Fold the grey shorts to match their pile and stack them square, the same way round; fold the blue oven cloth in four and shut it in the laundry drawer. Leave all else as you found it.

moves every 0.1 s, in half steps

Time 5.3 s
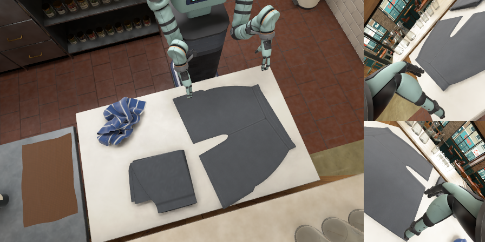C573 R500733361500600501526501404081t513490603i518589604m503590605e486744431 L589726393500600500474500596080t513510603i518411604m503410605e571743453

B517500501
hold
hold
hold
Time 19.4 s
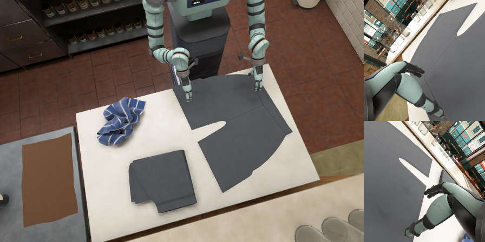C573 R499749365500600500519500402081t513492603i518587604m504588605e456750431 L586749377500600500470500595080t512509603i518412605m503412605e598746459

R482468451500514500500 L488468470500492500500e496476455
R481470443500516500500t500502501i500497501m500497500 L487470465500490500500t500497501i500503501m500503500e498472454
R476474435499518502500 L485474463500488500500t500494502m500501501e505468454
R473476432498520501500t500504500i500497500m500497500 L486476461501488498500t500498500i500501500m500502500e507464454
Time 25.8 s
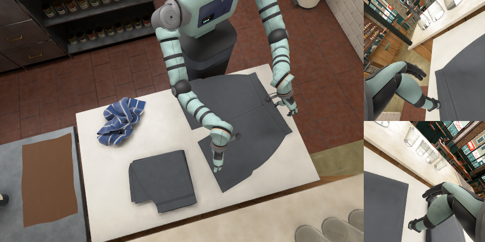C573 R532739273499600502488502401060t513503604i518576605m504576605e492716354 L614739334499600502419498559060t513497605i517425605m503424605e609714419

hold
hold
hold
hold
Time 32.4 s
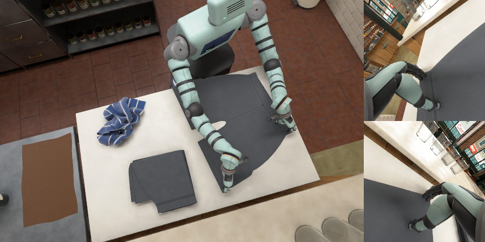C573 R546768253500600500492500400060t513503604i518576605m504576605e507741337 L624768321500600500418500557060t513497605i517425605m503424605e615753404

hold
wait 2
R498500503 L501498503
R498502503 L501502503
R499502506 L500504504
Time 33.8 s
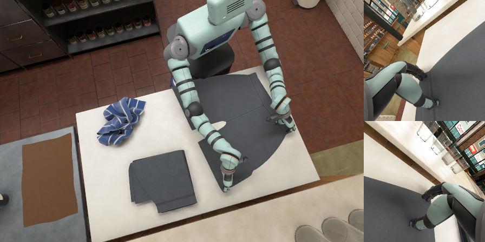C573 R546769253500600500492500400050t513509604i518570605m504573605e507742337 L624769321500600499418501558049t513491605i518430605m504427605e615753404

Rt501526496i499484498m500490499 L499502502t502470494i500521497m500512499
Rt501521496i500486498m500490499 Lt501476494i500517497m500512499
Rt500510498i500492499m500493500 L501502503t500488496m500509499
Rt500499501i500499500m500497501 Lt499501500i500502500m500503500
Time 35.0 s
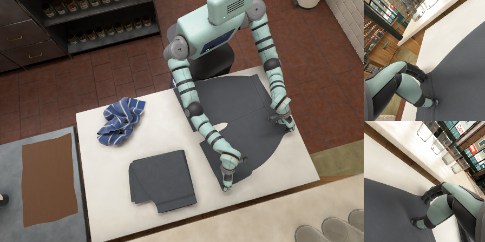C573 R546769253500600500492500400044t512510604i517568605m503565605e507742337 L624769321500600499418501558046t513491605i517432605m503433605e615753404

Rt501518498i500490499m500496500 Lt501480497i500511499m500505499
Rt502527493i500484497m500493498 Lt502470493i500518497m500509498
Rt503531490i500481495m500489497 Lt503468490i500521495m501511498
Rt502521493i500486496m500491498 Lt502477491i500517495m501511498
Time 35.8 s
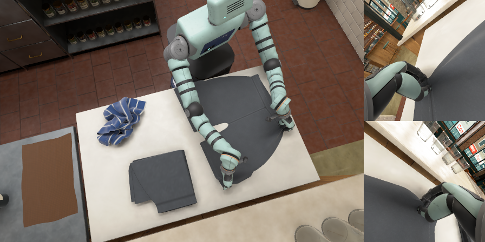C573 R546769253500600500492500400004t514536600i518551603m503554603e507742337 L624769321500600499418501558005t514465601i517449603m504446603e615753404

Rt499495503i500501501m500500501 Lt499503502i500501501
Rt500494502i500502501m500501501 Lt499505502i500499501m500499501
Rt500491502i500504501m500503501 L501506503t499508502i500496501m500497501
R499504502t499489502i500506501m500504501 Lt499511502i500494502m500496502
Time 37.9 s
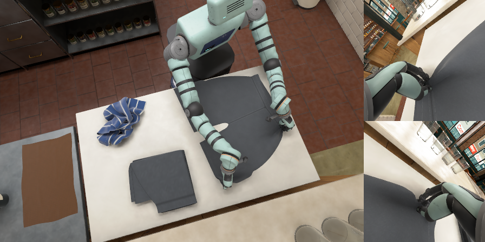C573 R546769253500600500492500400000t514535601i523546603m503550604e507742337 L624769321500600499418501557001t514465602i521452604m503451603e615753404

Rt503524488i494486493m501490496 L501504503t502476488i495516493
R498504503i498483492 Lt504475487i498518492m501508497
Lm501508497
Rt505524487m500490496 Lt504475486i498519491
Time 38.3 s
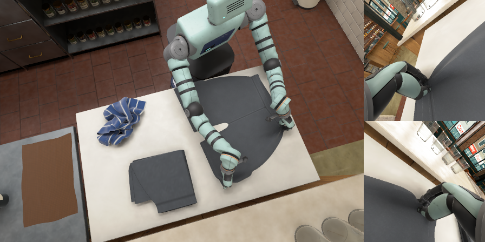C573 R546769253500600500492500400000t513536602i520547604m505550604e507742337 L623769321500600499418500558000t512465602i516452604m503452604e615753404

Lm501509496
Lt505474486
R499502502i496483492
hold
R499504502m500489495 Li497519491
Rt505525486
Ri497482491
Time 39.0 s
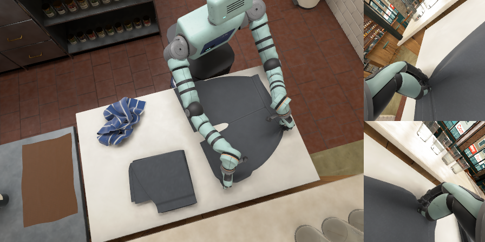C573 R546769253500600500492500400000t512535602i519546604m503549604e507742337 L624769321500600499418500558000t513465603i518452605m504452604e615753404

Rm501489495
R498502503 L501506503
R496490507 L500500504
R496478511500498500500 L499492506503500499500
R495464516 L498484511503502499500
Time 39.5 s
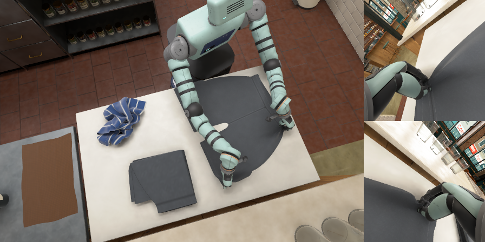C573 R545768253500600500492500400000t512535602i519546604m504550605e506743337 L624769321500600500418500558000t513465603i517452605m504452604e615753404

R493456519500496500500t505526486 L496478514e509488501
R491454523500496500500 L496474514502504501500i499520490e513484501
R490452524500494500500 L496472514e512486500
R489452526500494500500m500488495 L494472515500504500500
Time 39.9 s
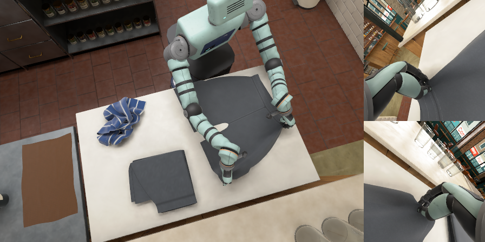C573 R544758257500600500496500400000t512536602i519547605m504550605e505744337 L623764323500600501420499560000t513465603i518452605m504452604e616752404

R488452528500492500500 L494472515500506500500m500510496
R489452531500490500500 L494474518500508500500
R488452532500490500500 L493472519500510500500
R486452536500488500500 L493472519500510500500
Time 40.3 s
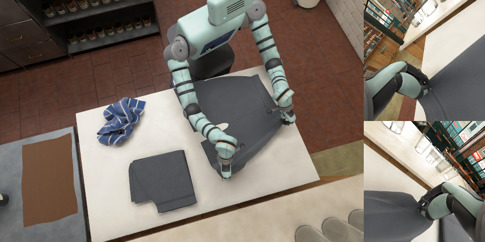C573 R541748263501600499502499400000t512536602i519547605m503549605e504746337 L621758326500600501423500564000t513465603i518452605m504452604e617752404

R487454537499486502500 L490474520502510501500t504473485
R487456537497486501500 L490476520502510501500
R486460536497486501500i497481490 L493478519500510500500
R484464535497486501500 L493480519500510500500i498521490
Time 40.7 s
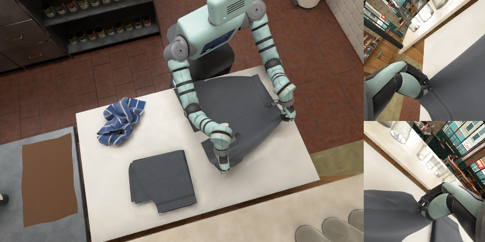C573 R538739270501600497513497401000t512536602i519547605m503549605e505748338 L619753330500600501429499570000t513465603i518452605m504452605e616753405

R487466534497488501500 L494480518500510500500
R489472531499488502500e503498502 L495482516500510500500
R492476525500488500500e502498501 L495486516500508500500
R495484516500494500500 Lm500510495
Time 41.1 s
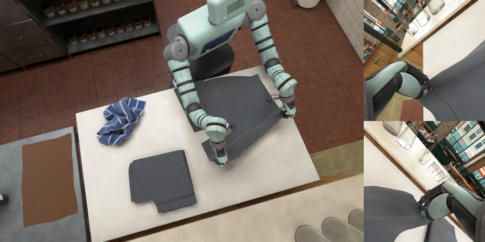C573 R535734276501600495521495402000t512536602i519547605m503549605e507749339 L619750333500600501434499575000t513465603i519452605m504452605e616754405

hold
hold
hold
hold
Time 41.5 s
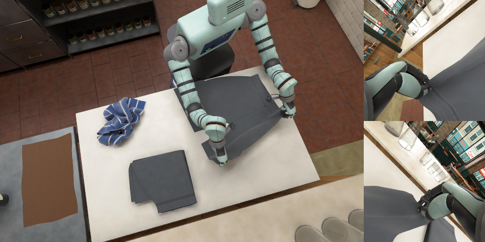C573 R535733277501600495522495403000t512536602i519547605m503549605e507748339 L618750333500600501434499575000t513465603i519452605m504452605e615754405

R500496504
R500498504 L498498503e510492503
Le511488509
Re481490505 L500498504e511482513
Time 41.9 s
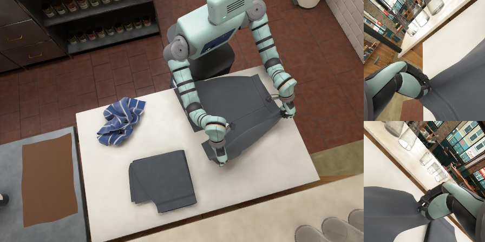C573 R535733277501600495522495403000t512536602i519547605m503549605e507748340 L618750333500600501434499575000t513465603i519452605m504452605e616753406

R500498504e477488507 Le510478518
Re476484509 Le509474520
Re473482510 L500500504e508472521
Re471478513 Le507468523
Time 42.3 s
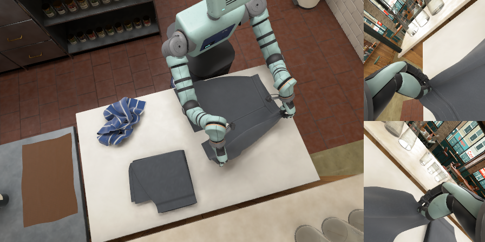C573 R535733277501600495522495403000t512536602i519547605m503549605e502745342 L618750333500600501434499575000t513465603i519452605m504452605e618749410

Re472474516 Le505464524
Re474472517 Le503460523
Re475470518 Le503458523
Re475468518 Le499458521
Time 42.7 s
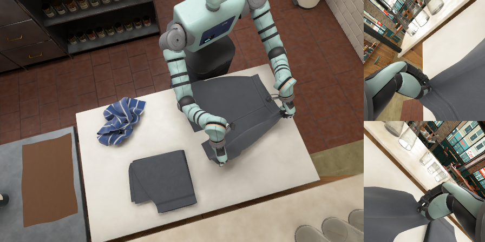C573 R535733277501600495522495403000t512536602i519547605m503549605e497739346 L618750333500600501434499575000t513465603i519452605m504452605e618740415

Re478466517 Le497458521
Re480466518 Le496458519
Re481464516 Le494458518
Re484464516 Le494456515
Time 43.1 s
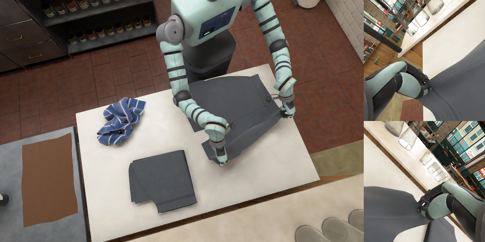C573 R535733277501600495522495403000t512536602i519547605m503549605e492732350 L618750333500600501434499575000t513465603i519452605m504452605e617732420

Re485464517 L500496504e494456515
Re486462515 Le493456512
Re487464513 Le492458509
R500496504e491468511 L501496503e491464507
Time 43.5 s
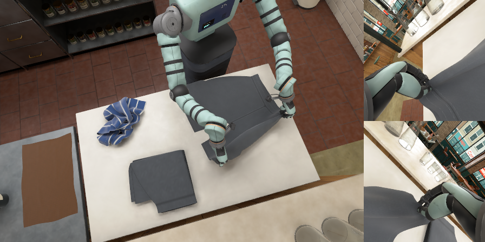C573 R535733277501600495522495403000t512536602i519547605m503549605e489724354 L618750333500600501434499575000t513465603i519452605m504452605e616722423

R501494503e495472509 Le492470505
Re496474507 Le493472503
Re497478505 Le493476503
R498494503e498482503 L500494504e495482501
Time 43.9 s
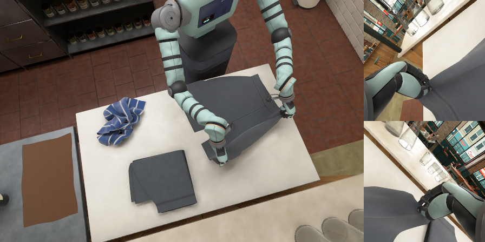C573 R535733277501600495522495403000t512536602i519547605m503549605e487719356 L618750333500600501434499575000t513465603i519452605m504452605e614717424

R498494503e499486502 Le496486500
hold
hold
hold
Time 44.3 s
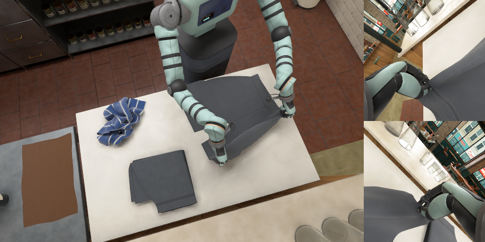C573 R535734277501600495522495403000t512536602i519547605m503549605e487718356 L618750333500600501434499575000t513465603i519452605m504452605e614715425

hold
hold
hold
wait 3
B499501500
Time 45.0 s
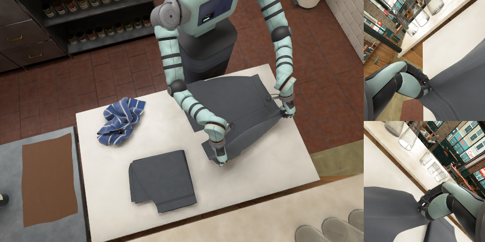C573 R535733277501600495522495403000t512536602i519547605m503549605e487718356 L618750333500600501434499575000t513465603i519452605m504452605e614715425

B492505497
B480512491
B468520485
B459526481
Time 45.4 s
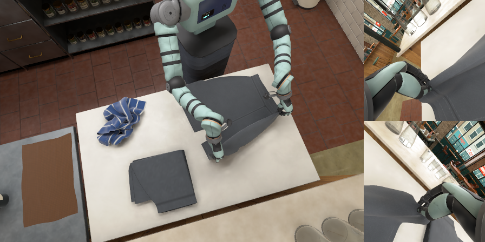C573 R532735282501600496521496402000t512536602i519547605m503549605e484718367 L616751337500600502435499576000t513465603i519452605m504452605e613716432

B456528480
B459526482
B466521485
B478513490
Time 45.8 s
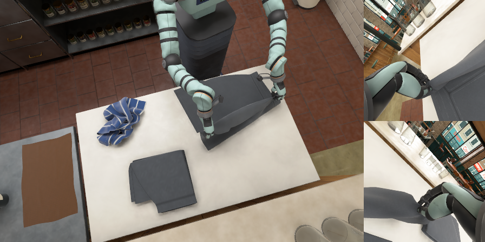C573 R522732308501600494515494401000t512536602i519547605m503549605e480718389 L609749358500600500440500580000t513465603i519452605m504453605e612715447

hold
hold
hold
hold
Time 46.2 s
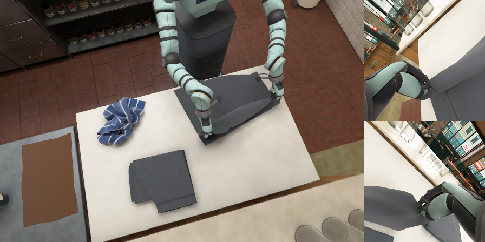C573 R521734308501600496514495401000t512536602i519547605m503549605e480718392 L609750357500600501441499581000t513465603i519452605m504453605e612715449

hold
hold
hold
hold
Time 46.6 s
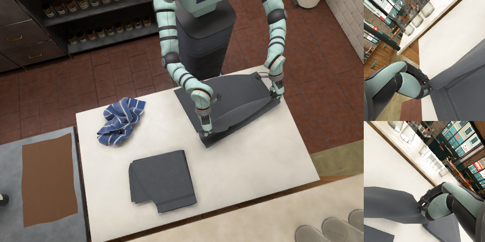C573 R521733309501600495514495401000t512536602i519547605m503549605e480718392 L609750358500600501441500581000t513465603i519452605m504453605e612715449

hold
hold
hold
hold
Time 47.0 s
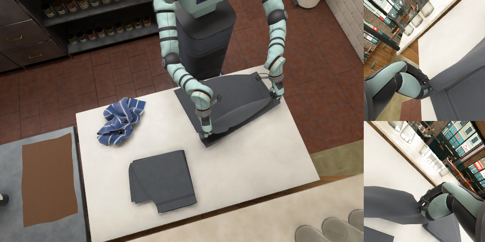C573 R521733309501600495514495401000t512536602i519547605m503549605e480718392 L609750358500600501441499581000t513465603i519452605m504453605e612715449

hold
hold
hold
hold
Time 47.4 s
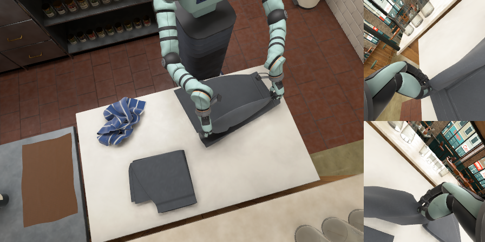C573 R521733309501600495514495401000t512536602i519547605m503549605e480718392 L609750358500600501441499581000t513465603i519452605m504453605e612715449

hold
R498496513496496498500 L498496508495502497500
R494496522492494498500 L498494513492504494500
R492496525490492497500 L497494516490506493500
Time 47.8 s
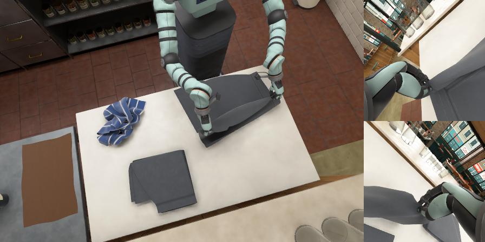C573 R520733311502600492516492402000t512536602i519547605m503549605e478721394 L608750359502600498442503581000t513465603i519452605m504453605e613717451

R491496527488490497500 L496496518488506492500
R490496531488490497500 L496496518488506492500
R489498532488488497500t505526485 L494496517486508491500
R488498534487488496500m501488494 L493496519485510490500
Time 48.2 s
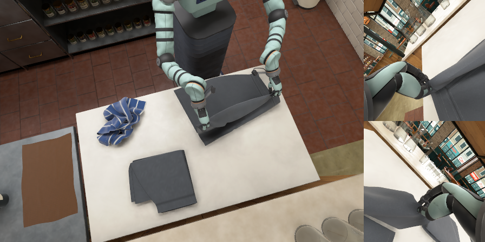C573 R518733316505598484524483404000t512536602i519547605m503549605e471727399 L607749362508599488447515584000t514465603i519452605m504453605e616721457

R486498538485488495500 L492496521485508490500
R485498540485486495500 L494498522485508490500
R484500541485486495500 L494498522484510492500
R484500543483486494500 L493498523482510491500
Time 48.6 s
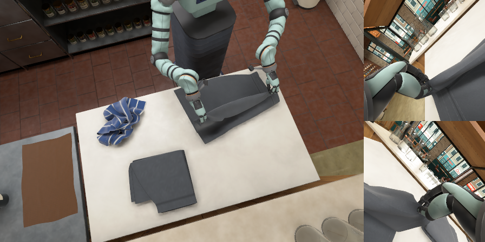C573 R515734324511596473532470410000t513536602i519547605m504549605e462734407 L606749365514596475455528584000t514465603i519452605m504453605e620725464

R483500545483486494500 L493498523482510491500
R482500547483486494500 L491498522482510491500
R480502546483486494500 L492498525481510493500
R480508546483486494500 L492502525481510493500e521506535
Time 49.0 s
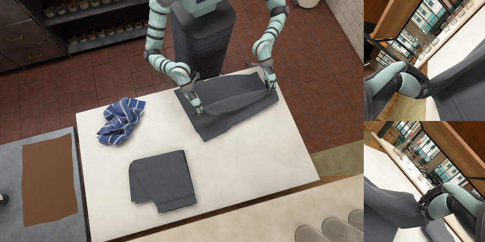C573 R511734334519590462539457419000t513536602i519547605m504549605e451739418 L604749370517590461463543583000t514464603i519452605m504453605e624729472

R480512546484486492500 L493504523481510493500
R478518545484486492500 L491508522483512494500
R477524547485486490500 L491510522483512494500
R476528544485488490500 L491512522482510496500
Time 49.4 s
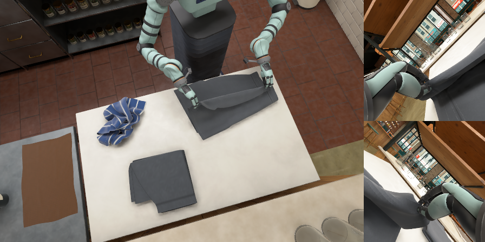C573 R507738343529584453544445429000t513536602i519547605m504549605e440742432 L602751374518583447473555579000t514464603i519451605m504452605e627731479

R477532542486488491500 L491514522485508495500
R478534541489488490500 L492514521485508495500
R479534539489488490500 L493516519487508496500
R478534536489490490500 L493516519487508496500t503473485
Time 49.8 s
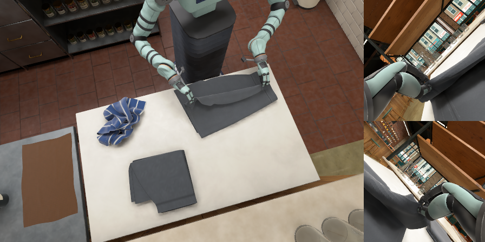C573 R502746352538577448546436439000t513536602i519547605m504549605e430740445 L600755378517576438480565573000t514464603i519451605m504452605e628734486

R480532532489490490500 L494514517488508497500
R483528530490492493500 L493512514488506497500
R485522526492494494500 L494512513490506497500i498522489
R491512518495496496500
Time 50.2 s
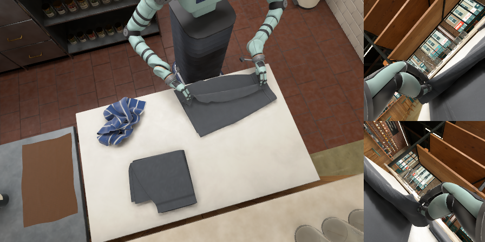C573 R499752358546570445545429446000t513536602i519547605m504549605e422735451 L598758380515570430485571569000t514464603i518451606m504452605e627736490

L500500504i498523489
hold
hold
hold
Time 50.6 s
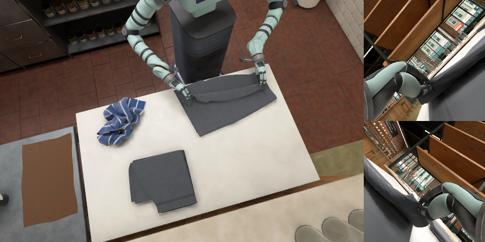C573 R498753359547570445545428447000t513536602i519547605m504549605e421734451 L598758380515570430486571568000t514464603i518451606m504452605e627736491

hold
R500496500 L501496503
Lm500511495
R502496501
L501496503
hold
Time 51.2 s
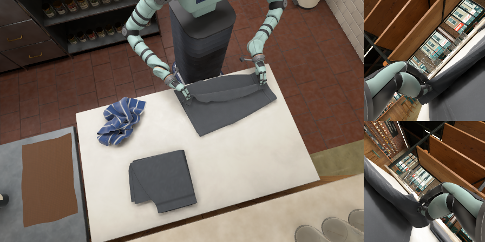C573 R498753358547570445545428447000t513536602i519547605m504549605e421734450 L599758381515570430486571568000t513464603i518451606m504453605e627736491

L501496503
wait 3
R497500507500498500500 L500500504
R494506513 L498502508
R493510514500498500500 L496504509498502499500
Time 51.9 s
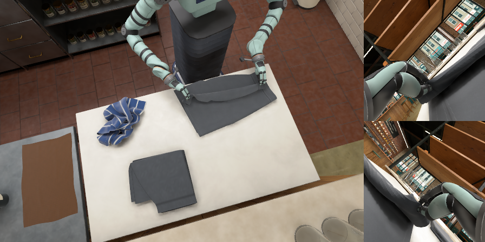C573 R498754359547570446546428447000t513536602i519547605m504549605e420733451 L598759381515570430486571569000t513464603i518451606m504453605e627736491

R492512516500496500500 L495504511
R491514518 L497504512499502502500
R490514520500498500500 L497506512499504502500e506496505
R490516520500496500500 L497508512
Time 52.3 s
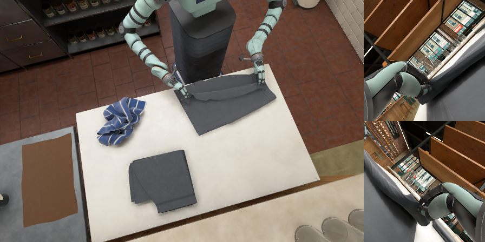C573 R496758363548570447547428448000t513536602i519547605m504549605e417731452 L597760383513569429487572568000t514464603i518451606m504453605e627736493

R490516520 L497506512500502500500
R490514520500498500500 L495506511500504500500
R491512518500498500500 L497506512
R493510514500496500500 L497504510
